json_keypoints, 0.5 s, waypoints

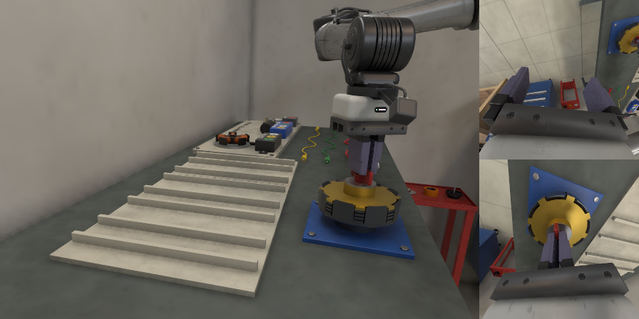R 499 -365 107, 0 0 -100, 77 -63 0, 5. L 446 -50 341, 0 0 -100, 0 -100 0, 94. Base. Camera 1004 -195 249, -75 -61 -27, -64 77 2
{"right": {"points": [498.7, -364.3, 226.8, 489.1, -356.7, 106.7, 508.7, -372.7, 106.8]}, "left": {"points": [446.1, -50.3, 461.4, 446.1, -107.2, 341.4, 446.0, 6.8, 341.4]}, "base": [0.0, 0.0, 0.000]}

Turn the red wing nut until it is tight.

{"right": {"points": [499.0, -364.3, 226.8, 495.4, -355.3, 106.8, 502.5, -374.1, 106.8]}, "left": {"points": [446.1, -50.3, 461.5, 446.2, -107.3, 341.5, 446.0, 6.7, 341.5]}, "base": [0.0, -0.1, 0.000]}
